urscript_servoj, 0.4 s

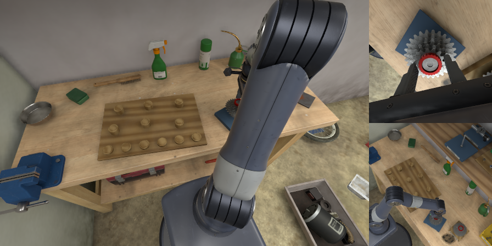R joints 36 31 89 0 59 74, 417 -255 116, 1 0 -100, 94 -35 0, 50. Torso joints 534. Camera 10 131 668, 55 -17 -82, -30 -95 0
servoj([0.6233, 0.5433, 1.5595, 0.0062, 1.0354, 1.2984])
rq_move(138)
set_torso([0.534])

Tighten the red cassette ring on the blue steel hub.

servoj([0.6204, 0.5416, 1.5610, 0.0006, 1.0333, 0.4553])
